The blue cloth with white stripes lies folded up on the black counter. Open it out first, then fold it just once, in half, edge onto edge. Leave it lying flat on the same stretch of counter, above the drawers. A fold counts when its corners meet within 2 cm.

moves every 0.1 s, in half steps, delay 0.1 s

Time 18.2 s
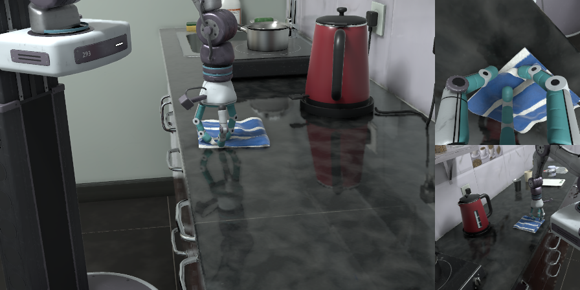C521 R498602523498600501476499597026t500481622i517510622m483510622e473494535

Rt500509497i489494495m511494495
Rt500501501i498499501m501499501
R497500499t500501500i497499500m503498500
Rt500509497i490494495m511494495
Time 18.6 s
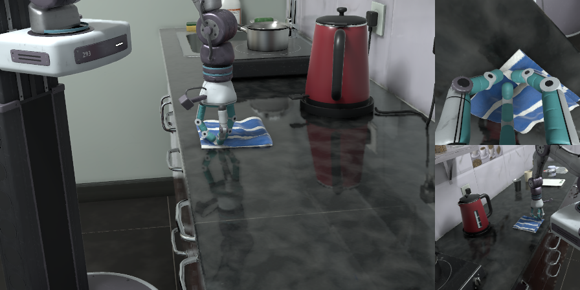C521 R498602523498600501476499597014t500486621i512507621m489506621e473494535

Rt500516492i481489488m519489488
Rt500515492i482490488m517490488
R494498499t500511494i486492490m514492490
Rt500511494i485492490m515491489
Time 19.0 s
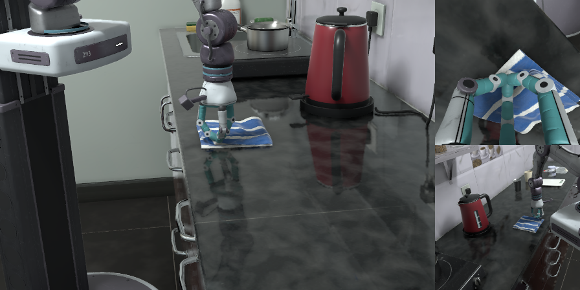C521 R497602523498600501476499597000t500494618i505503617m496502618e473494535

R494500499t500512494i484491489m516491488
Rt500512493i483490488m517490487
Rt500513492i483490487
R496498500t500514491i482490486m518490485
hold
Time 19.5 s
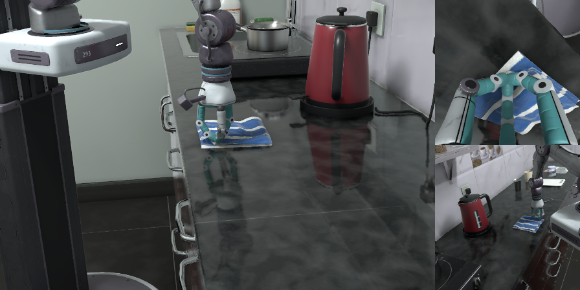C521 R497602523498600501476499597000t500495619i504502619m496502619e473494535

hold
hold
R498488501
R500476504499500498500
R502470506498500497500
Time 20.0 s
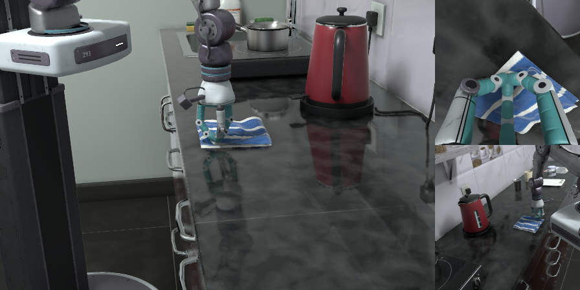C521 R497601524498600501476499597000t500495619i504502619m496502619e472493535

R503472505
R499482503t500497504i503502505m497502505
hold
Rt500500502i501501503m499501503
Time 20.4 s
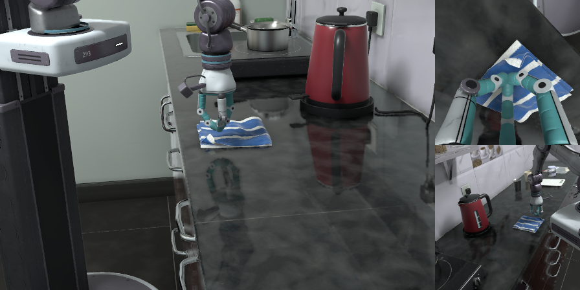C521 R498596525500600500476500597000t500494621i505503620m495503620e471489537

R499500498t500504501i497498501m503498501
R497498499500498500500t500496500i505503500m495503500
R488490496500496500500t500481500i515509500m484509500
R477484491500494500500
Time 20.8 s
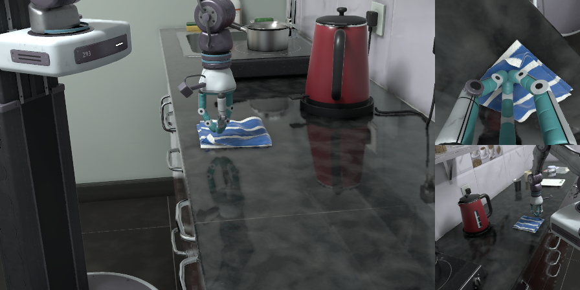C521 R498596525500600500475500597002t500493624i507504624m493504624e471489537

R472490489500488500500
R473502491500484500500
R480516494500486500500t500499500
R491528496
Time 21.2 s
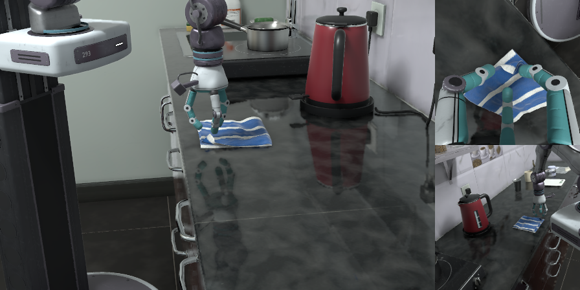C521 R493594523500600500468500595036t500475623i521512623m479512623e468487536

R496534498
R499530498
R497518499
hold
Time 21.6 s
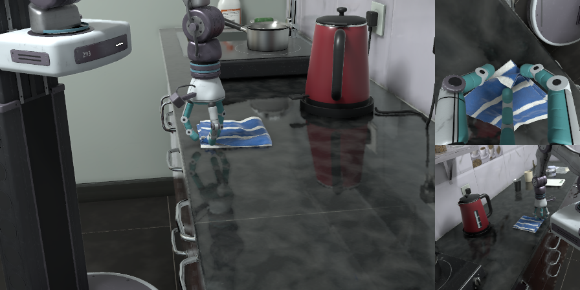C521 R492601523499600500465500594037t500475623i522512623m478513624e470491534

hold
hold
Rt500506500i495497500m505497500
hold
Rt500506500i495497500m505497500
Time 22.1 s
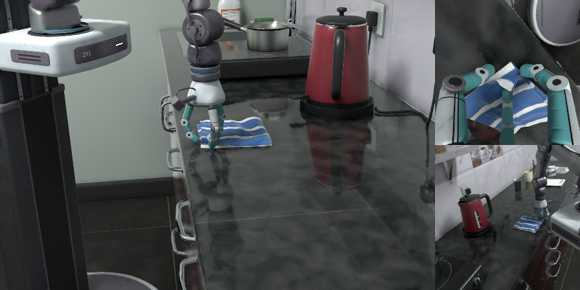C521 R492601523500600500465500594035t500476623i521512623m479512624e471492534

Rt500506500i495497500m505497500
Rt500506500i495497500m505497500
Rt500506500i495497500m505497500
Rt500506500i495497500m505497500
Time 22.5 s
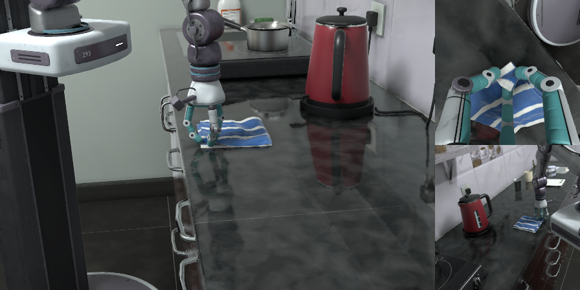C521 R492601523500600500465500594020t500484623i515508624m485509624e471492534

Rt500506500i495497500m506497500
Rt500506499i495497499m506497499
Rt500506499i494497499m506497499
Rt500505500i495497500m505497500
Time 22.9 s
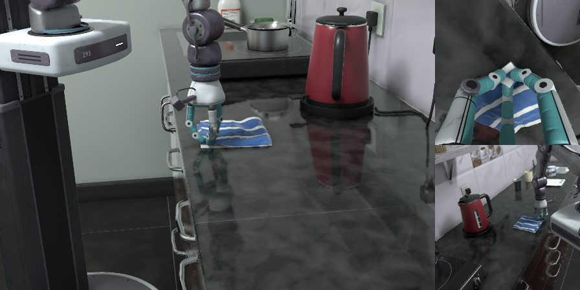C521 R492601523500600500465500594006t500491623i509505624m491505624e471492534

Rt500505500i495497500m505497500
Rt500506499i494497499m506496499
Rt500507499i492495501m507496500
Rt500504498i491495500m506497497
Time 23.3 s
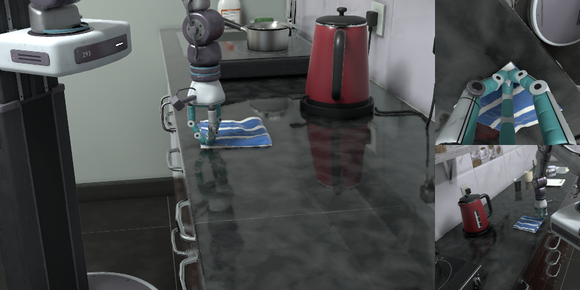C521 R492601523500600500465500594002t500494625i506504625m492505625e471492534

Rt500514492i483490488m518489488
Rt500522486i474485475m529483476
Rt500526482i469482467m535480468
Ri469482469
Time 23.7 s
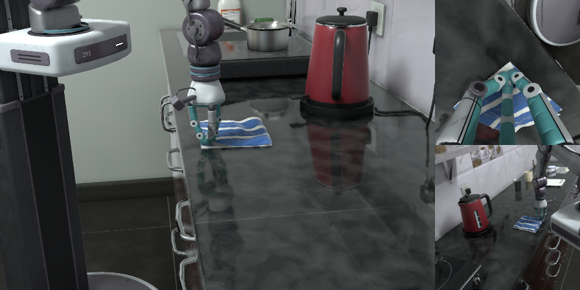C521 R492601523500600500465500594000t500497624i504503626m491505626e471492534

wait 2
R507484512502504503500
R520470525504508507500
R531464535505512511500
R536468539503516512500
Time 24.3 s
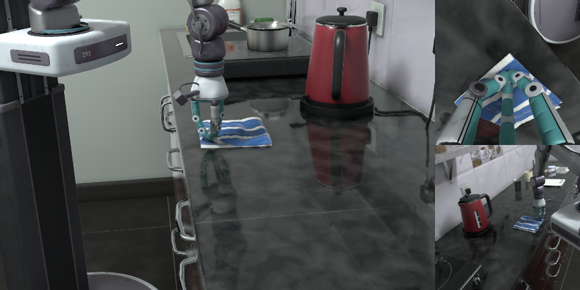C521 R495598526496600502469497595000t500497624i504503626m492505626e472490538

R543474542503520512500
R545482540500520512500
R550488537498522508500
R550492535498524504500
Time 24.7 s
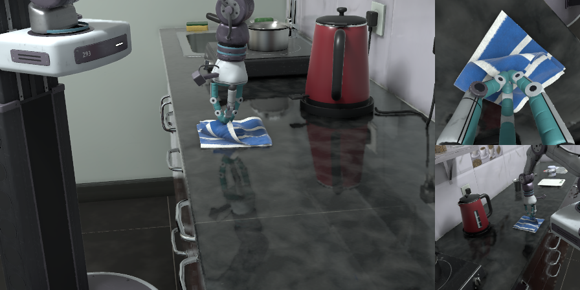C521 R503593534488599504481494598000t500497624i504503626m492505626e475492543

R553496531496524500500
R553498528495526496500
R548498524495524496500
R539498520497520495500
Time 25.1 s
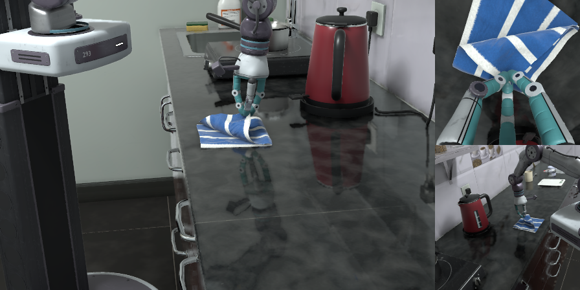C521 R515592541487599503498497600000t500497624i504503626m492505626e479498549

R523498509
R507500503499504498500
hold
hold
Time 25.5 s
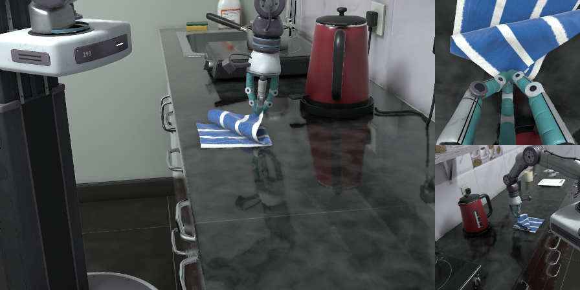C521 R520592544489599502507499600000t500497624i504503626m492505626e481501551

hold
R513498499500510496500
R531498500497522492500
R540500500496528490500
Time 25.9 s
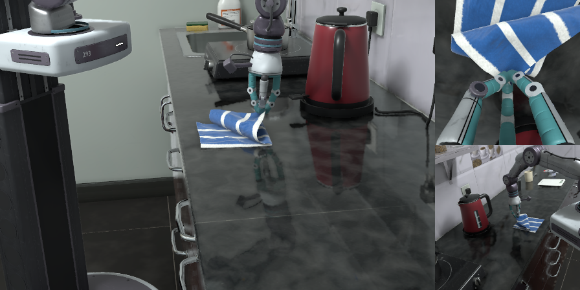C521 R523592544491600502512500599000t500497624i504503626m492505626e481501551

R543502501496530490500
R544502498497532488500
R543502497499532487500
R539502494498530485500
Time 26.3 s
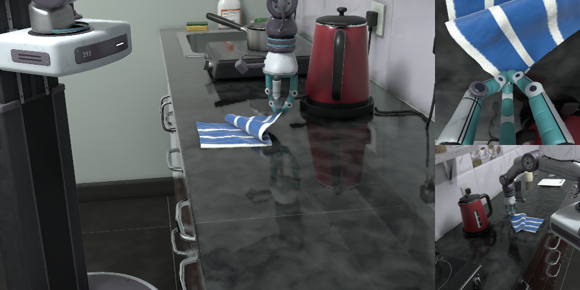C521 R532593544499600500534500594000t500497624i504503626m492505626e483507552

R537504491499530484500
R535504488500530481500
R532506487500528481500
R531504485500528481500
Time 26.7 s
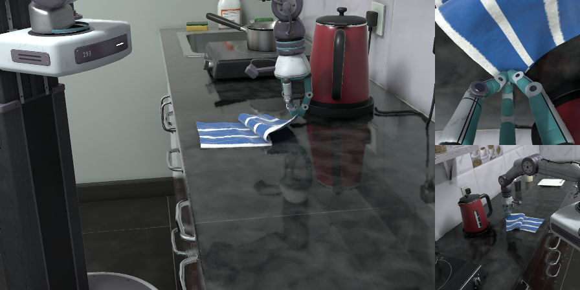C521 R541594542510599498553496584000t500497624i504503626m492505626e484512552

R530506481502528480500
R530508476502528480500
R531508474503526479500
R531506471502526477500
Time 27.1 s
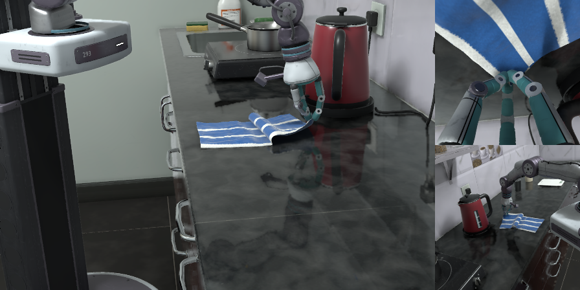C521 R548596538523597495568488572000t500497624i504503626m492505626e484515550

R530508469502526477500
R531508464502524477500
R530510462502522477500
R527510464502520477500
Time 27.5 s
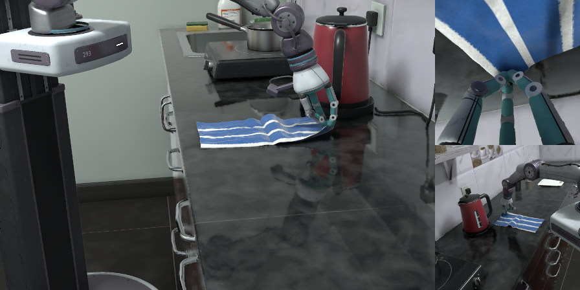C521 R555598531536593491577475559000t500497624i504503626m492505626e484519548

R521508470503518482500
R512504481502510489500
hold
hold
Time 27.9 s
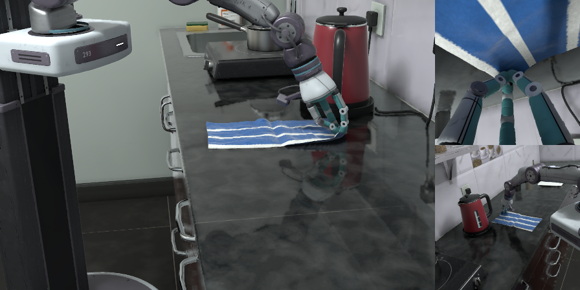C521 R560600526545589488580467550000t500497624i504503626m492505626e484524546

R496498498499500498500
hold
hold
hold
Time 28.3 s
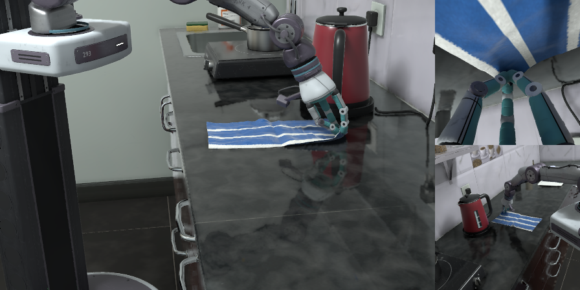C521 R560600526545588488579466550000t500497624i504503626m492505626e483524546

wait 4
Rt500521485i473484474m531482473
Rt500506493i487493487m517490486
Rt500489499i506504496m498501495
Rt500483500i513508498m491505497
Rt500481501i515508499m489506498
Rt500489501
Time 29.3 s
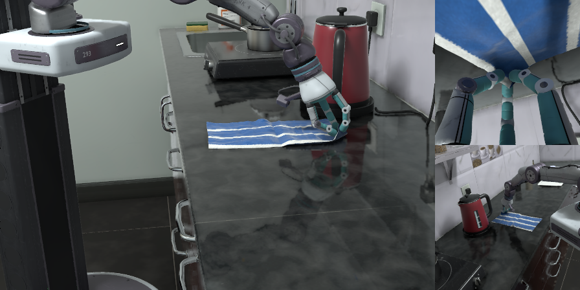C521 R560600526545588488579466550020t500482623i514508622m486508623e483524546

Rt500497500i505503500m496502500
Ri501500501m499501501
hold
Rt500501500
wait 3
R508498490498500489500
